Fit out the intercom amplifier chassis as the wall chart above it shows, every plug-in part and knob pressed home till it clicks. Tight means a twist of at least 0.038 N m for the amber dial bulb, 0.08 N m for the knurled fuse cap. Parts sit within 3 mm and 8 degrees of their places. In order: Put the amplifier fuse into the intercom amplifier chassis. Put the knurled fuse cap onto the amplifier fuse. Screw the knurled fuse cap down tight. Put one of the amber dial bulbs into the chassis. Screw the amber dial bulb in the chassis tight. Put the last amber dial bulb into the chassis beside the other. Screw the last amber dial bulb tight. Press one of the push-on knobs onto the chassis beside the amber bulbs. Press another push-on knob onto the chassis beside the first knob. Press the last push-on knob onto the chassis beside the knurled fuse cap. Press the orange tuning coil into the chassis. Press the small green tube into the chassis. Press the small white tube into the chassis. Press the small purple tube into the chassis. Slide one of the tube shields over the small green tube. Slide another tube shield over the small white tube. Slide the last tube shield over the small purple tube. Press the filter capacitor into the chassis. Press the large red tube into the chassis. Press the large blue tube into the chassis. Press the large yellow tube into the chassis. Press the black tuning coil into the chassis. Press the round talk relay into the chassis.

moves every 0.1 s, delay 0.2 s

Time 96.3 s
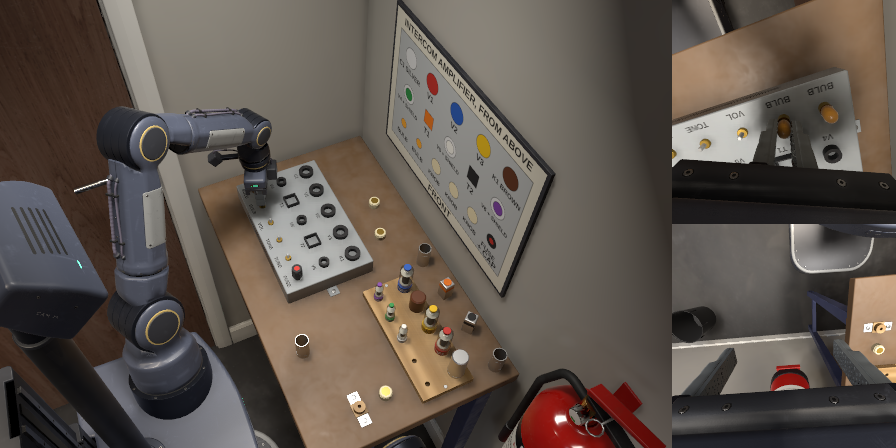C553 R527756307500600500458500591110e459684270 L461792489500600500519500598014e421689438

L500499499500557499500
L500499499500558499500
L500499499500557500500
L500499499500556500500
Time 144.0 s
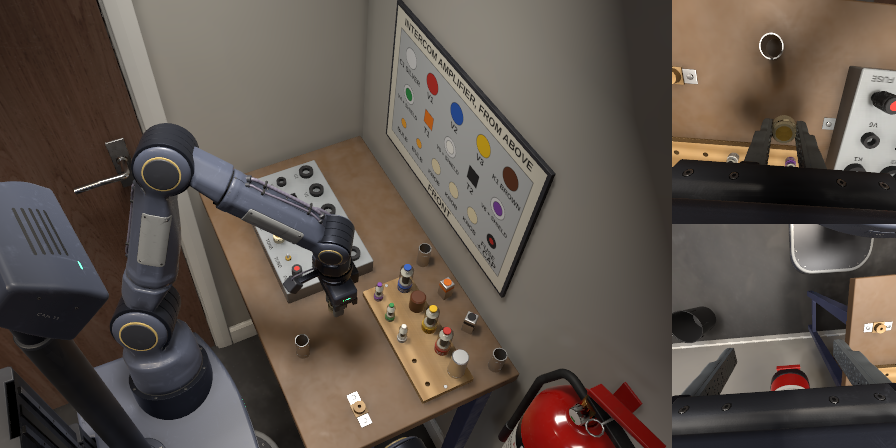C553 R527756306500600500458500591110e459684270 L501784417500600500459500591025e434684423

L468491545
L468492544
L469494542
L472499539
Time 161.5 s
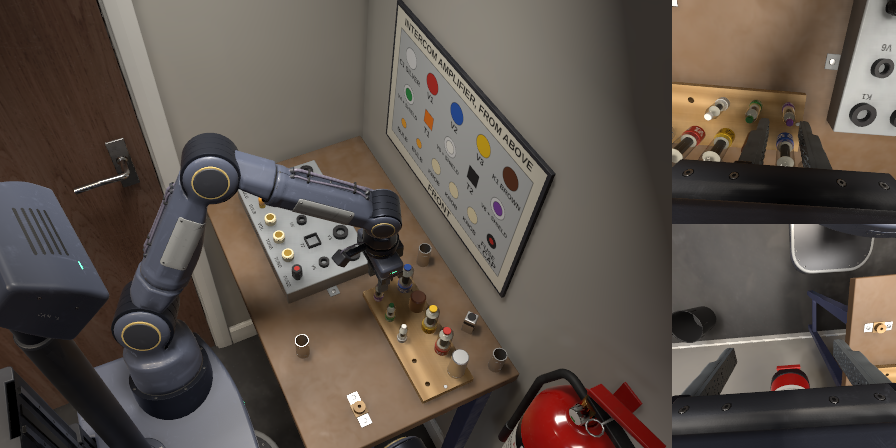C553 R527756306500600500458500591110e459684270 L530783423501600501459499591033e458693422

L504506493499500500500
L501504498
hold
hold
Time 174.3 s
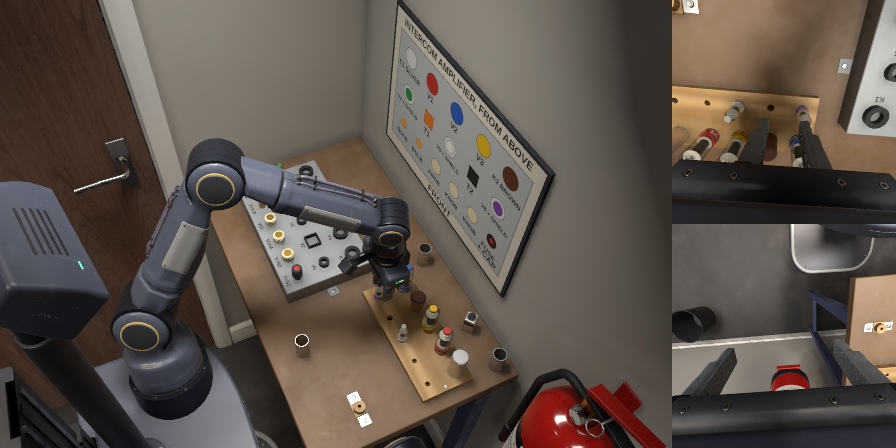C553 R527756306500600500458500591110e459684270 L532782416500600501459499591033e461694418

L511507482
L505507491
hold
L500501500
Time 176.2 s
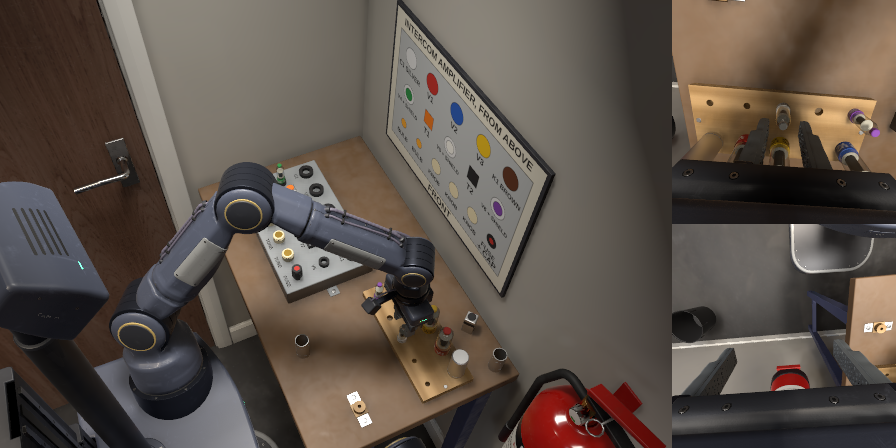C553 R527756306500600500458500591110e459684270 L539792405500600501459499591033e470699414

L499514500
L499509500
hold
hold
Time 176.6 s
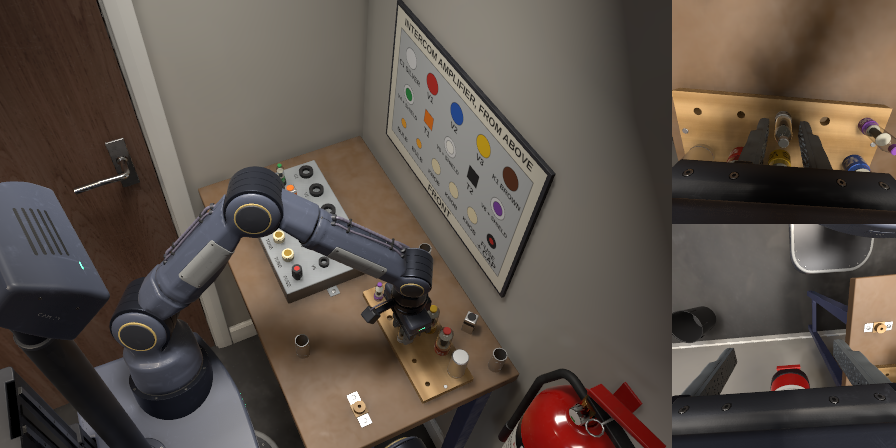C553 R527756306500600500458500591110e459684270 L539799405500600501459499591033e472701414

hold
L498499500500500500467
hold
hold
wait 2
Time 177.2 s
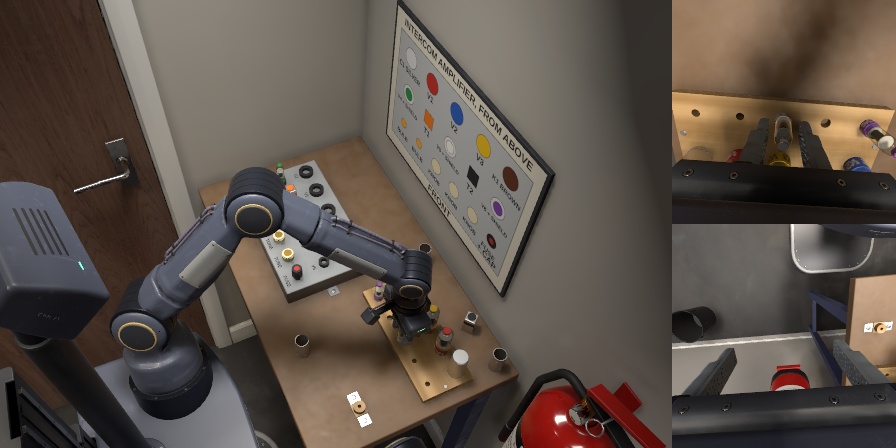C553 R527756306500600500458500591110e459684270 L539799405500600501459499591025e472701414

hold
L499496500
L499491500
L499481501
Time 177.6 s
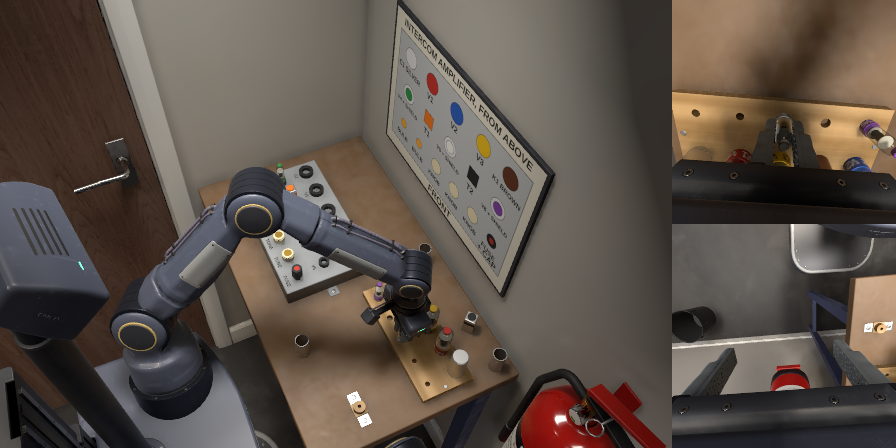C553 R527756306500600500458500591110e459684270 L539799405500600501459499591017e472701414

L497470503
L494463507
L490464512
L485468518
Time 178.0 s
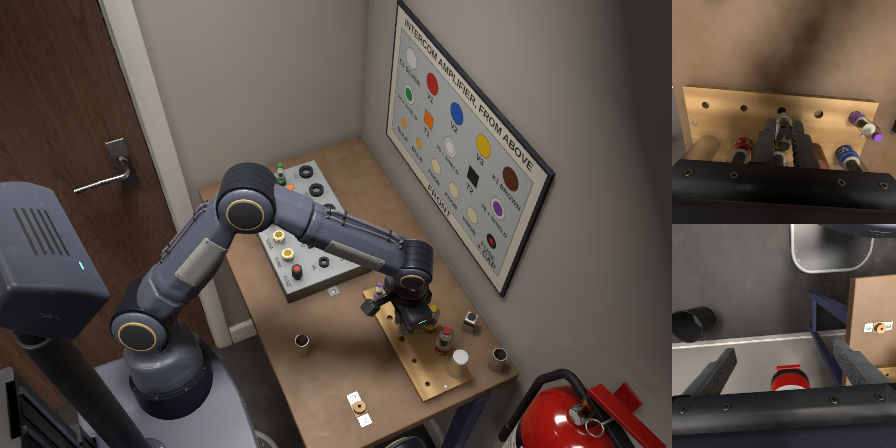C553 R527756306500600500458500591110e459684270 L538788406500600501459499591017e467697414

L479473526
L474479533
L470485538
L467491541
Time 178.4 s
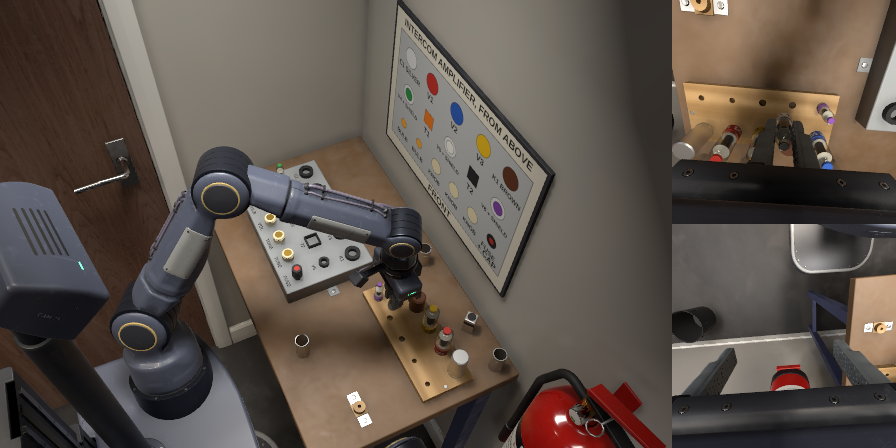C553 R527756306500600500458500591110e459684270 L531777416500600501459500591017e457691419

L465496544
L465500545
L465502544
L465502544
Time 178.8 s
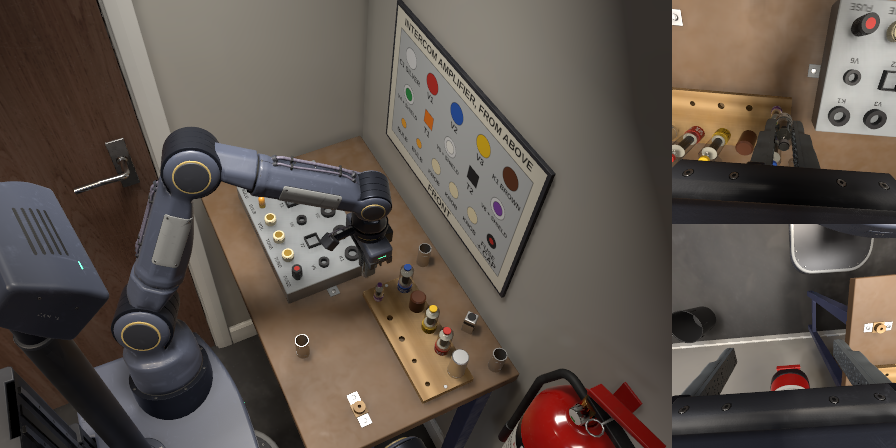C553 R527756306500600500458500591110e459684270 L517775434500600500459500591017e444688425

L464503545
L466503544
L466503544
L465504544
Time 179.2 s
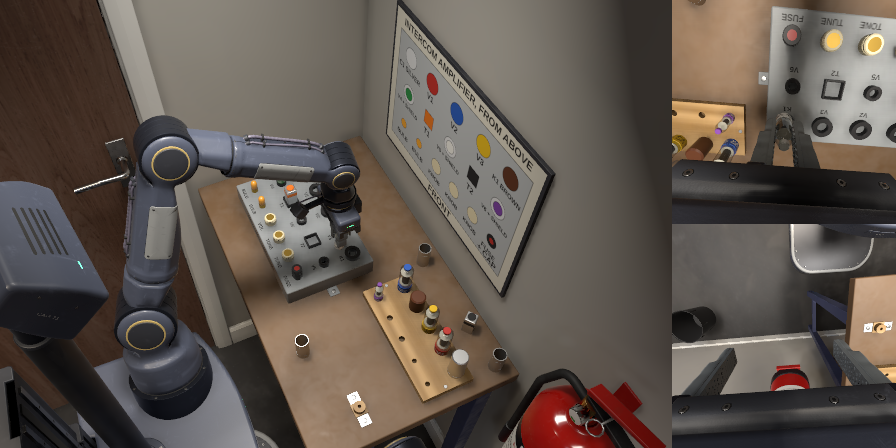C553 R527756306500600500458500591110e459684270 L503776453500600500459500591017e434686430

L466504542
L470505538
L476504531
L482505523
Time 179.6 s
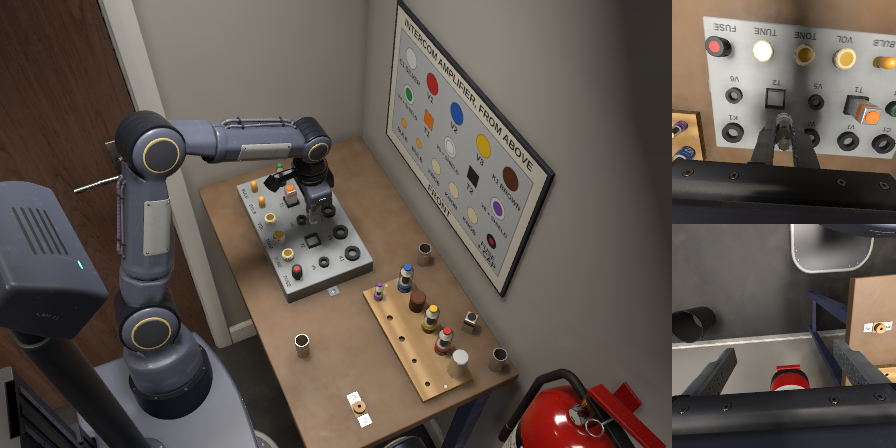C553 R527756306500600500458500591110e459684270 L489778471500600500459500591017e429687433

L489506513
L495505505
hold
hold
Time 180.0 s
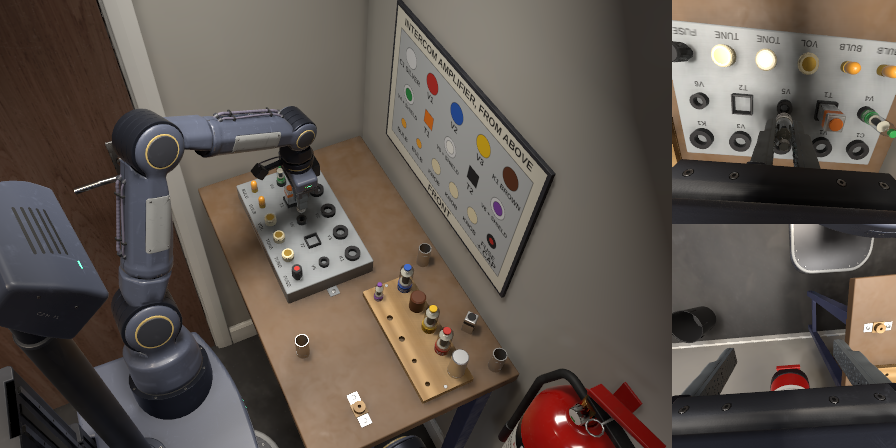C553 R527756307500600500458500591110e459684270 L484781477500600500459500591017e428687434

hold
hold
hold
L500499498
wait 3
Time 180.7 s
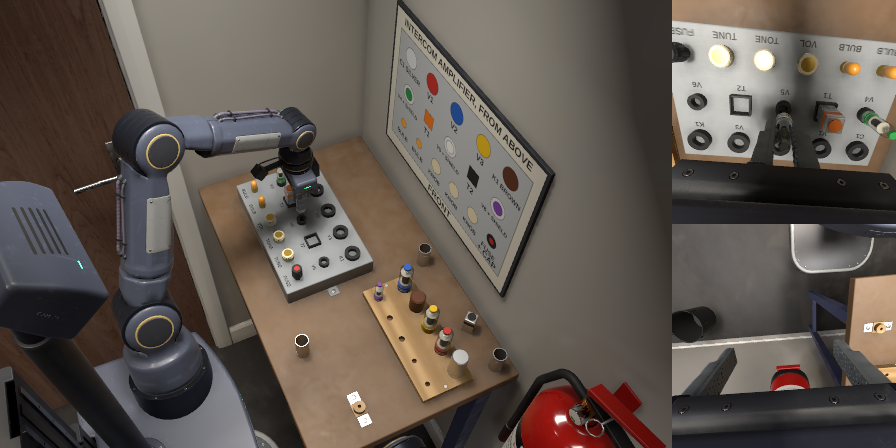C553 R527756306500600500458500591110e459684270 L485781477500600501459500591017e428687434

L499505499
L499511499
L499515500
L499513500
L499510499
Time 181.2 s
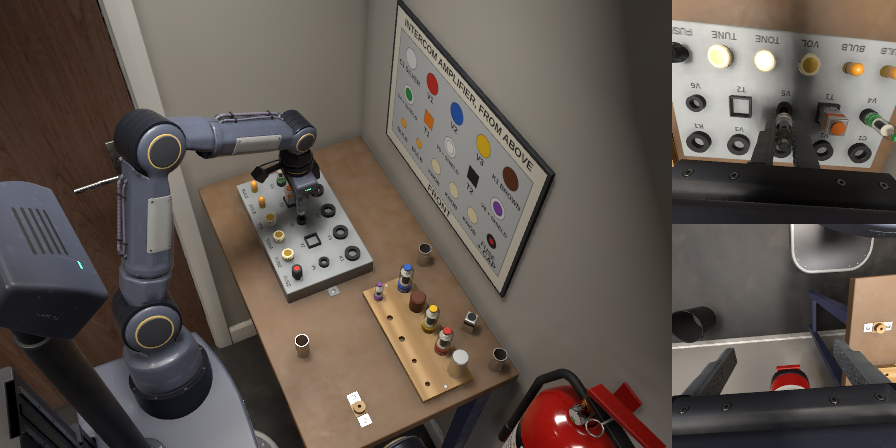C553 R527756306500600500458500591110e459684270 L485784477500600500459500591017e430688435

L499507500
L499506500
L499506499
L499507499
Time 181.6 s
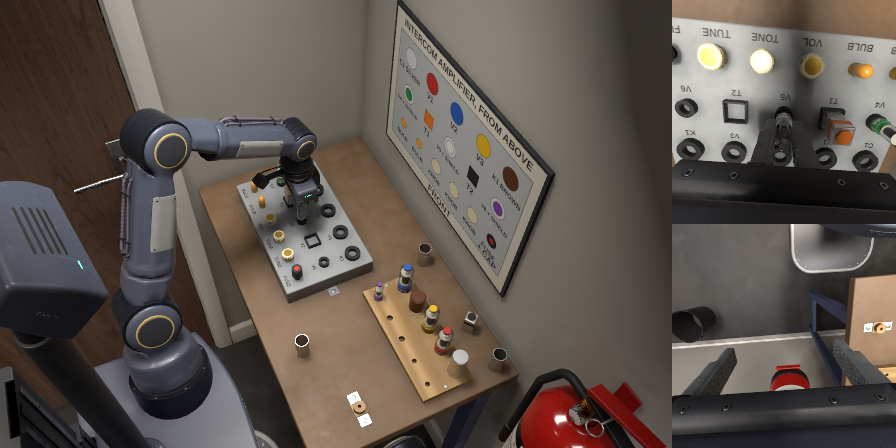C553 R527756306500600500458500591110e459684270 L484788477500600501459499591017e431689436

L499509499
L499510499
L500512499
hold
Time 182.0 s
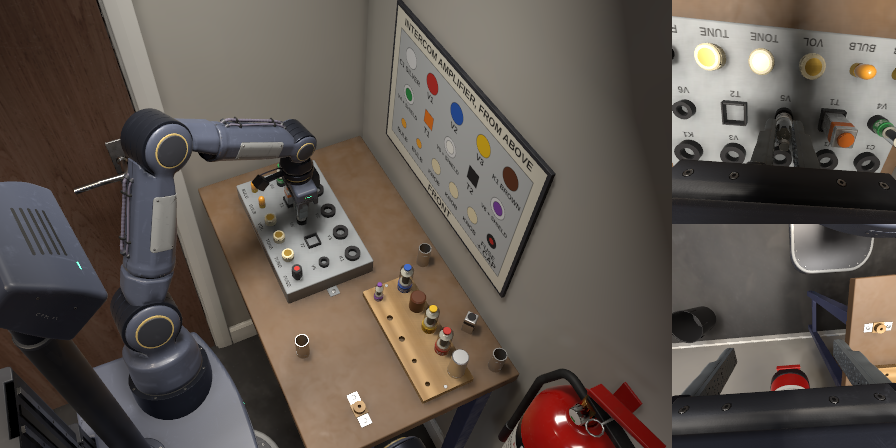C553 R527756306500600500458500591110e459684270 L484789477500600501459499591017e431689436

hold
L499503499
L499499499
hold
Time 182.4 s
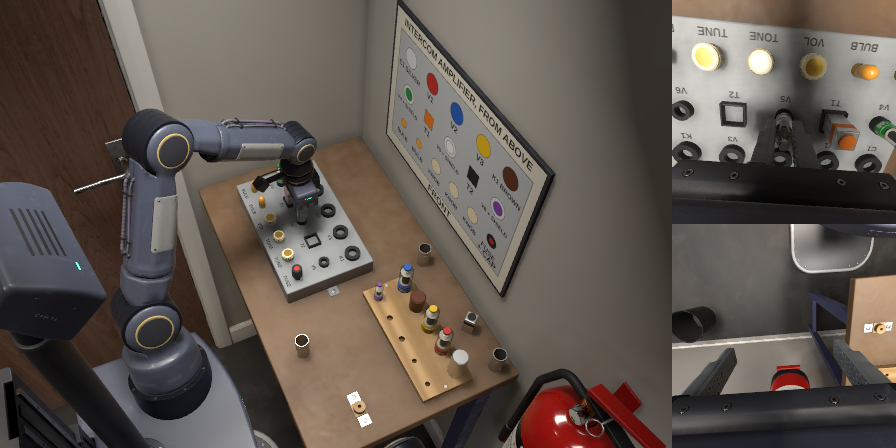C553 R527756306500600500458500591110e459684270 L484789477500600501459499591017e432689437

L499498499
hold
hold
L500498499500500500513
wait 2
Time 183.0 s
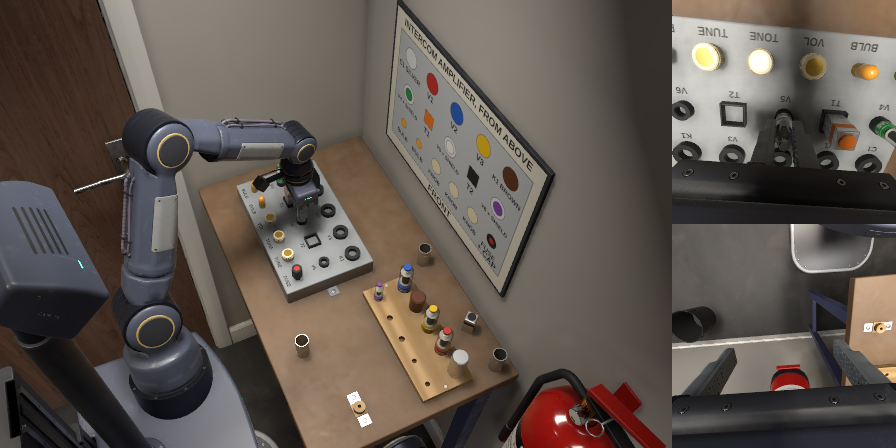C553 R527756307500600500458500591110e459684270 L484789477500600501459499591017e431689436

hold
L499497500
L499492500
L499483500
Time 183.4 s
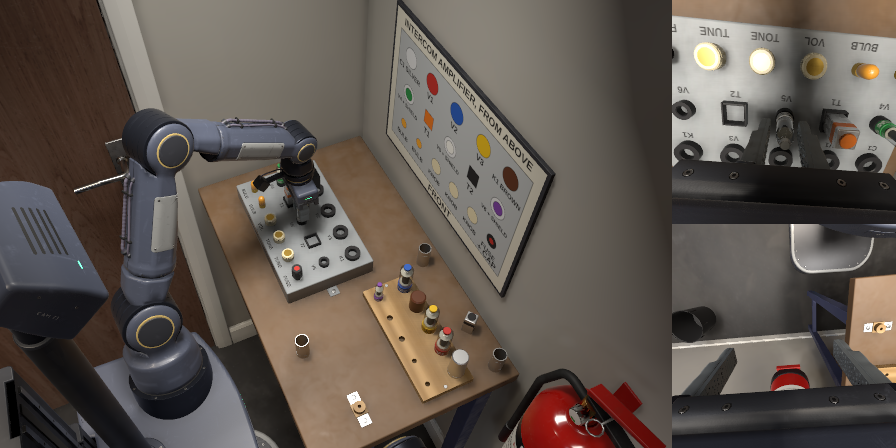C553 R527756306500600500458500591110e459684270 L485789477500600501459499591030e431689436

L499474499
L501471497
L506476492
L515483483500500500503
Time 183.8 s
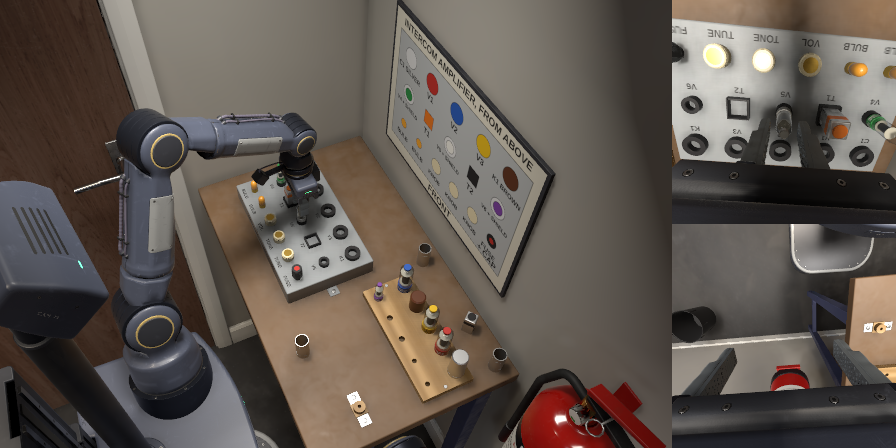C553 R527756306500600500458500591110e459684270 L485781477500600501458499591030e428687434

L524492473
L531499465
L535503461
L535505461
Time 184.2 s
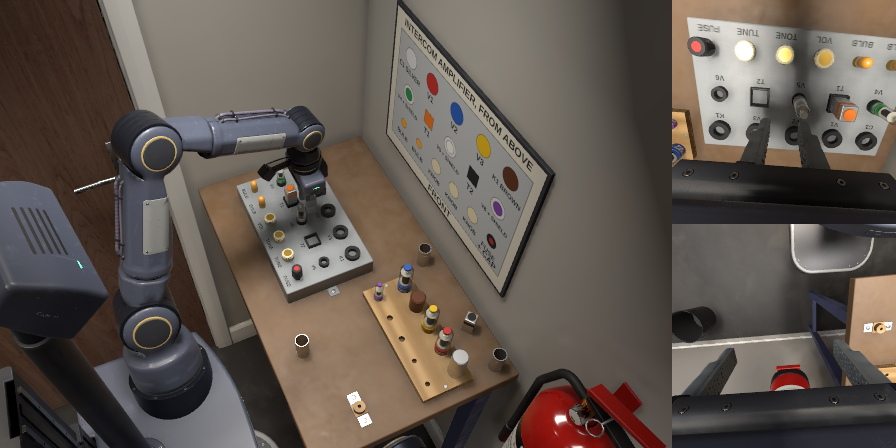C553 R527756307500600500458500591110e459684270 L492775469500600501458499591033e430687432

L536507459
L536509460
L535509461
L535509462
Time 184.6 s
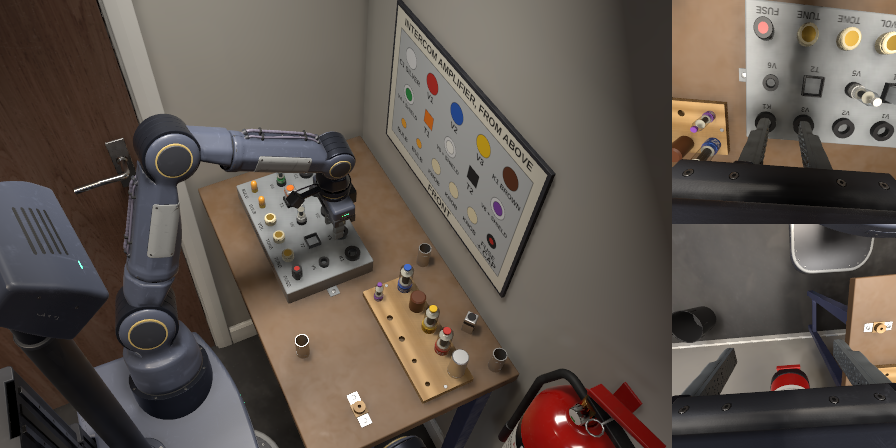C553 R527756306500600500458500591110e459684270 L508778452500600501458499591033e441688430

L534510462
L529510467
L523509474
L515508482
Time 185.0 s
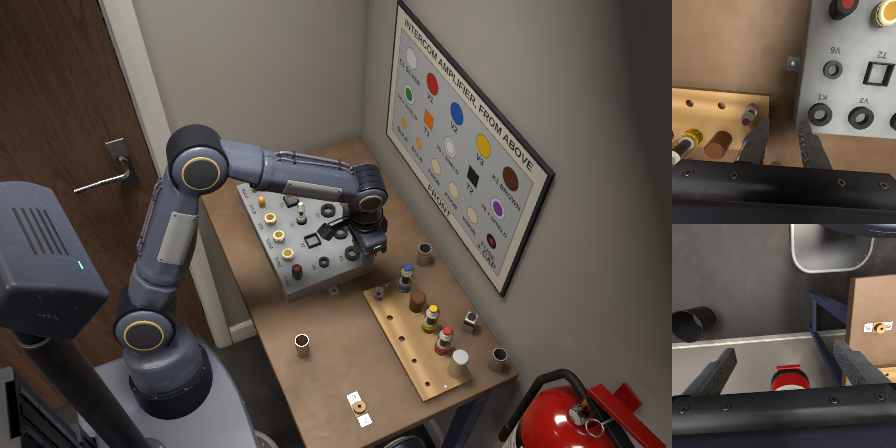C553 R527756306500600500458500591110e459684270 L522782436500600501458499591033e453692426

L508507491
L502505496
L500503499
hold
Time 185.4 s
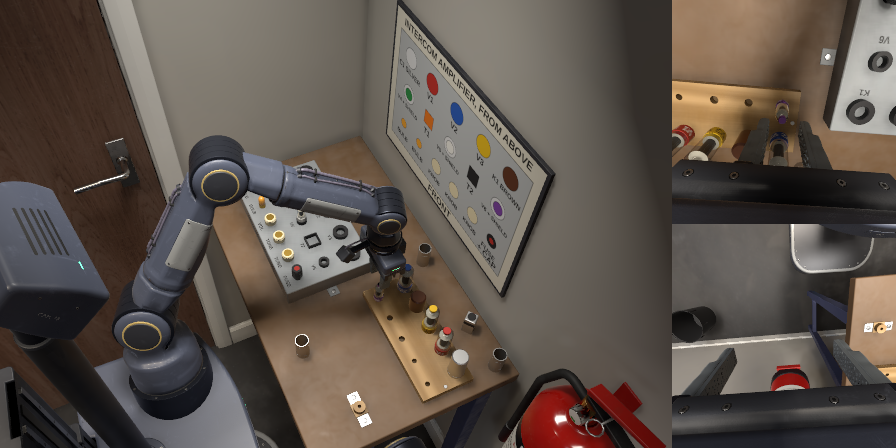C553 R527756306500600500458500591110e459684270 L528786430500600501458499591033e457694424

hold
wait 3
L498499501
hold
hold
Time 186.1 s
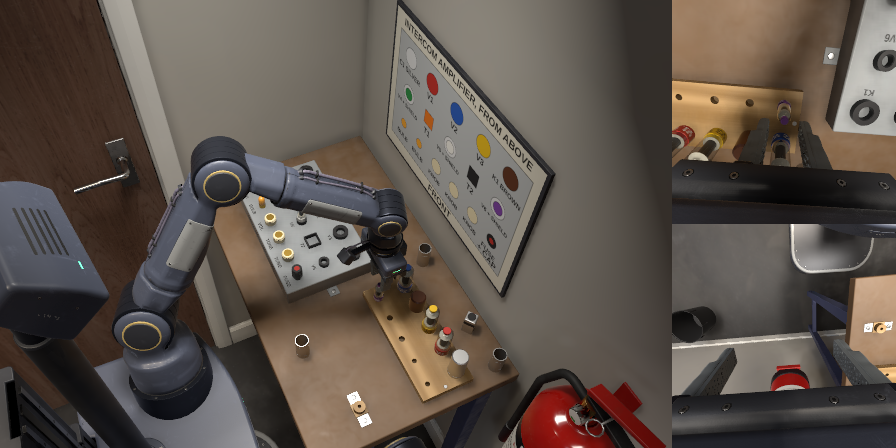C553 R527756306500600500458500591110e459684270 L528786430500600501458499591033e458694424

hold
L499503500
L499508500
L499515500
